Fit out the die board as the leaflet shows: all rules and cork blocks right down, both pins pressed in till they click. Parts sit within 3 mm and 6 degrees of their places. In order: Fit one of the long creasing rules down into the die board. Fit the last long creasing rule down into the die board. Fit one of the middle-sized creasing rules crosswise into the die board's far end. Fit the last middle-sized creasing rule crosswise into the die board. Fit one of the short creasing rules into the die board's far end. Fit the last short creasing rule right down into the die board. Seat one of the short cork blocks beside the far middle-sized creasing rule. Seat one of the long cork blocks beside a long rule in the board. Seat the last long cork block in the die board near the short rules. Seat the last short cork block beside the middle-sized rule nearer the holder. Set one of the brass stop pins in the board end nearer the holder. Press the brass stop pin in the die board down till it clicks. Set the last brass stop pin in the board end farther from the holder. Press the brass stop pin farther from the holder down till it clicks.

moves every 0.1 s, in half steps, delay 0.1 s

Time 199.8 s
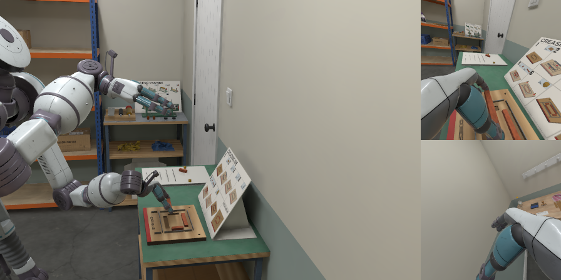C517 R466573581585543532537497407119t521486652i530630654m506630655e375599492 L463708668563576513519500402074t521506653i521380655m509444578e346711693

L494522445500498500500e500500460
L497526462e495500474
L497528480e493502488
L500522493
L500514500
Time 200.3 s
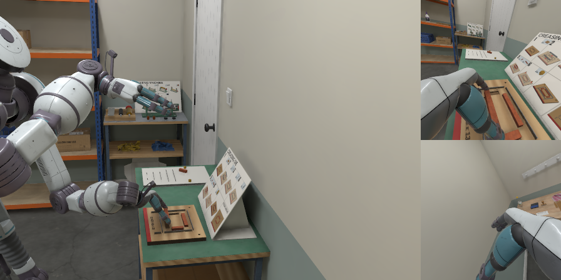C517 R466573581585543532537497407119t521486652i530630654m506630655e375599492 L461714657563576514521500402074t521506653i521380655m509444578e346711684

hold
hold
L498500501
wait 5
L500502500
L498506501498498501500
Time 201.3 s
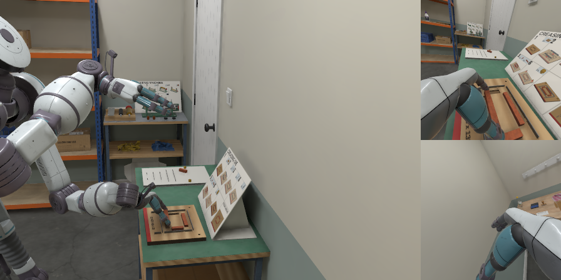C517 R466573581585543532537497407119t521486652i530630654m506630655e375599492 L461715657563576513520500402074t521506653i521380655m509444578e345712684

L498510501
L498512501
L500512503
L500512503
L500510500
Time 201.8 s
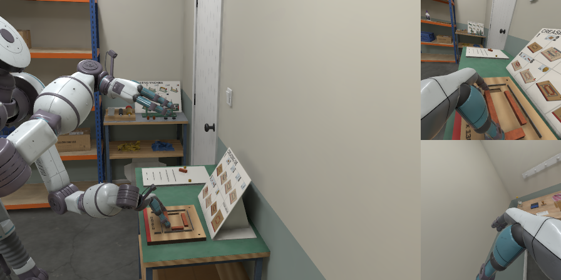C517 R466573581585543532537497407119t521486652i530630654m506630655e375599492 L461718658563577513521500402074t521506653i521380655m509444578e344712684

L499510498
L500506500
L500506500
L500506500
L500508500
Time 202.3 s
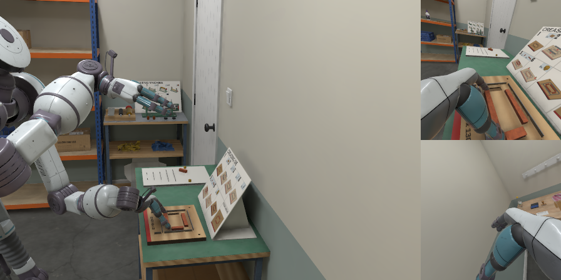C517 R466573581585543532537497407119t521486652i530630654m506630655e375599492 L461720658563577513521500402074t521506653i521380655m509444578e344712684

L500506500
hold
L500500500
hold
hold
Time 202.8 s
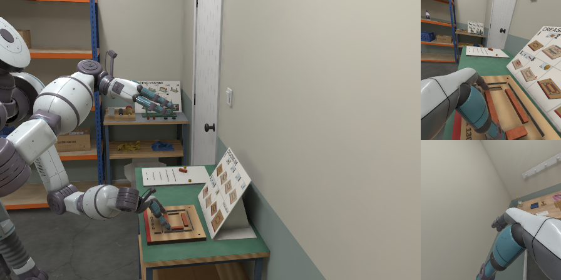C517 R466573581585543532537497407119t521486652i530630654m506630655e375599492 L461720658563577513521500402074t522506653i521380655m509444578e343712684

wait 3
Lt500496501i500503501
L501498502t501500500i500501500
Lt500501500i500499500
Lt500501500
Lt500501500i500499500
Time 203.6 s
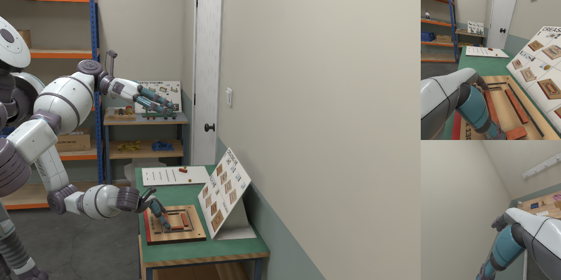C517 R466573581585543532537497407119t521486652i530630654m506630655e375599492 L461720658563577513521500402075t522507653i521379654m509444578e343712684

Lt500501500i500499500
Lt500504499i500496499m500500501
Li500496499m500501506
Lt500502500m500501507
Lm500500507
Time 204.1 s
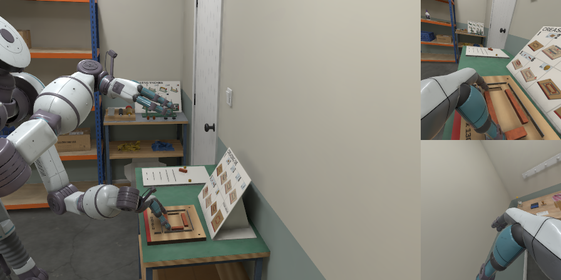C517 R466573581585543532537497407119t521486652i530630654m506630655e375599492 L461720658563577513521500402081t522511652i521375654m509444580e343712684

Lm500500507
Lm500500506
Lm500501505
hold
hold
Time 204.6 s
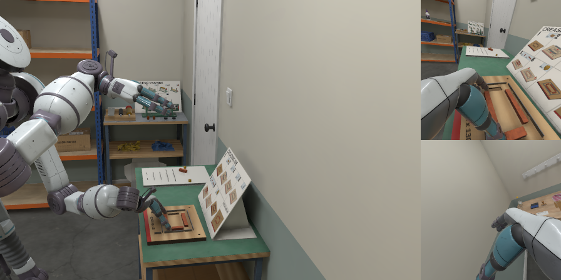C517 R466573581585543532537497407119t521486652i530630654m506630655e375599492 L461720658563577513521500402081t522511653i521374653m509446592e343712684

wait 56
L500490500t500496500i500506501
L500478500t500493500i500510501
L500468510500498500500t499491500i500512501
L501466524t499490500i500511500
L501468549500494500500t500490500i500510500
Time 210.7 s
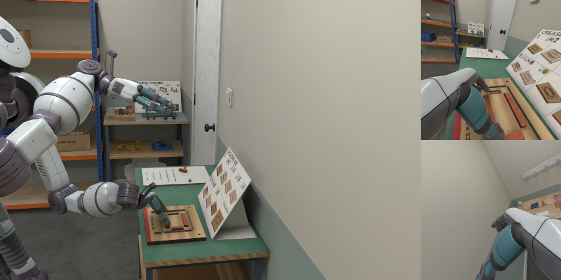C517 R466573580585543532537497407119t521486652i530630654m506630655e375599492 L461715659563577514522500402066t521502653i521386655m509446592e344712684

L502474570499490498500t500489500i500510500e507498532
L502480590500484497500t500489500i500505500e505500541
L504482599502482496500t500495500i500505500e505498544
L503486605503482498500t500496500i500504500e502500543
L503486605500482497500t500496500e502498543
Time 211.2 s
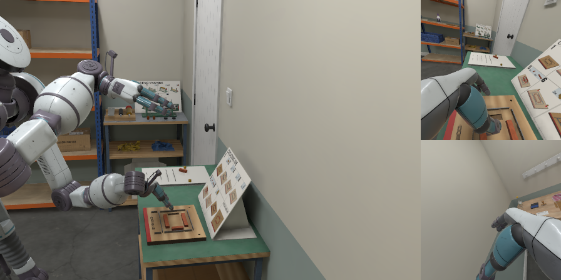C517 R466573581584543532537497407119t521486652i530630654m506630655e375599492 L462709680562575521533499405046t521489653i521398655m509446592e346712692

L501492609502482499500i500503500e502498543
L502490608503480498500t500499500i500501500e502496543
L504492609503480498500t500499500i500501500e504494542
L504492609502480496500i500499500e504494542
L504494609502482496500e504494542
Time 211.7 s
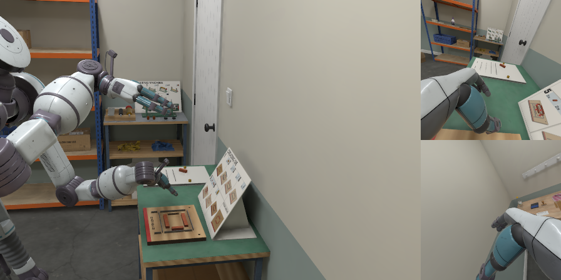C517 R466573581585543532537497407119t521486652i530630654m506630655e375599492 L463706709559574532548499412041t521485653i521401655m509446592e346711703

L502496608503482498500e505492541
L502496608503482498500e509490538
L504496609503480498500e509488538
L504498609502480499500e510490530
L504498609503482498500e511494504
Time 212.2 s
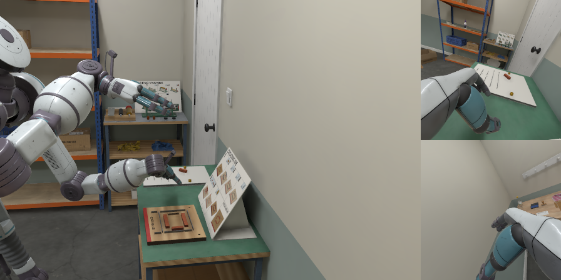C517 R466573581585543532537497407119t521486652i530630654m506630655e375599492 L464705737555572543562500421041t521485653i521400655m509446592e348709713

L502502608503482498500e508496501
L501502606503482498500e514490515
L504500609503482498500e520488513
L504504609503482498500e524490499
L504508606503482498500e526488508
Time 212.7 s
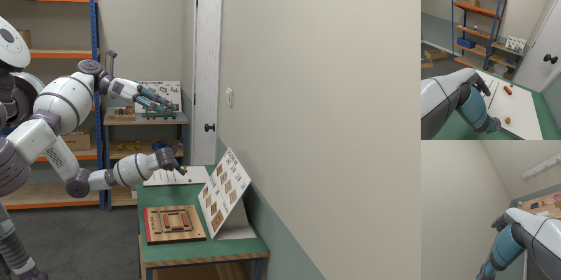C517 R466573581585543532537497407119t521486652i530630654m506630655e375599492 L465706769548570553574500433041t521485653i521400655m509446592e353706716

L503508605503482498500e527482523
L504508599503482498500e532482509
L502512590503484498500e532482499
L502516576504486499500
L502516563504490499500
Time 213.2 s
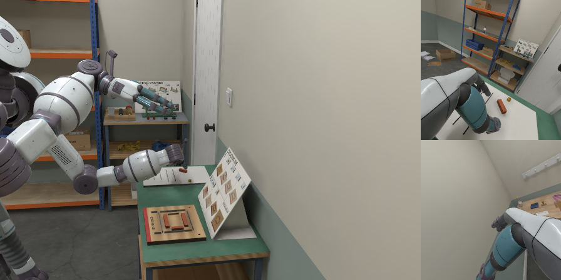C517 R466573581585543532537497407119t521486652i530630654m506630655e375599492 L465708792541568560583500444041t521485653i521400655m509446592e359702718

L502524543502494499500
L500528527502496499500
L500526513
L501520504
L500512500
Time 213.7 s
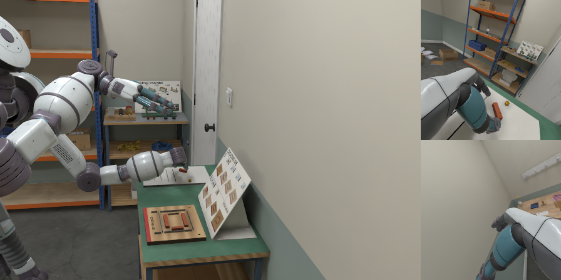C517 R466573581585543532537497407119t521486652i530630654m506630655e375599492 L465714801539567564585500448041t521485653i521400655m509446592e362700721

hold
hold
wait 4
L504502505
L507502512
L514504522
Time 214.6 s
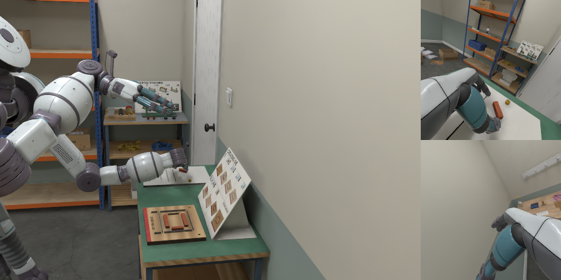C517 R466573581585543532537497407119t521486652i530630654m506630655e375599492 L466715801539567563585500448041t521485653i521400655m509446592e362700721

L516506525
L514510522
L509514516
L506516508
L502514503
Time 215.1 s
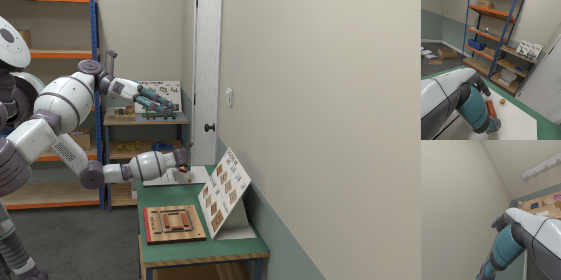C517 R466573581585543532537497407119t521486652i530630654m506630655e375599492 L469717806538567564585500448041t521485653i521400655m509446592e365697723

L500510500
L499508498
L500506500
L500504500
L500502500
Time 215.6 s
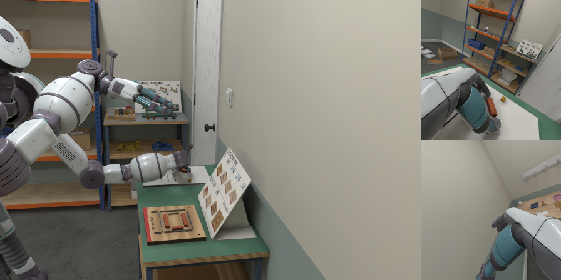C517 R466573581585543532537497407119t521486652i530630654m506630655e375599492 L469720807539567563585500448041t521485653i521400655m509446592e365697723

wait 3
Lt500496500i500504500
Lt500495500i500505500
Lt500495500i500505500
Lt500496500i500505500
Lt500496500i501505500
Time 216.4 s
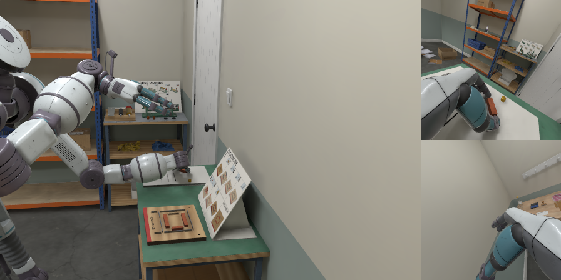C517 R466573581585543532537497407119t521486652i530630654m506630655e375599492 L469720807539567563585500448034t521480653i521405655m509446592e365697723

Li500505500
Lt500497500i500505500
Lt500501500i500501500
Lt500497500i500503500m500500499
Lt501493499i501506499m500501496
hold
Lt501492499i501508499m500500496
